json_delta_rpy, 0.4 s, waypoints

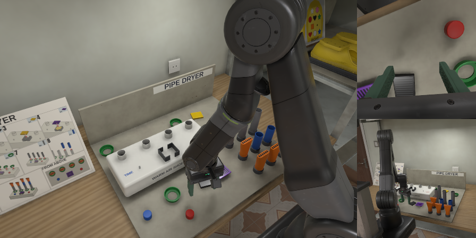R 387 84 55, 0 0 -100, 26 97 0, 74. Base. Camera 44 415 743, 64 -43 -63, -56 -83 0

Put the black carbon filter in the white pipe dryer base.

{"arm": {"position": {"x": 14.5, "y": -13.5, "z": 6.5}, "rotation": {"roll": 0.0, "pitch": 0.2, "yaw": 25.2}}}
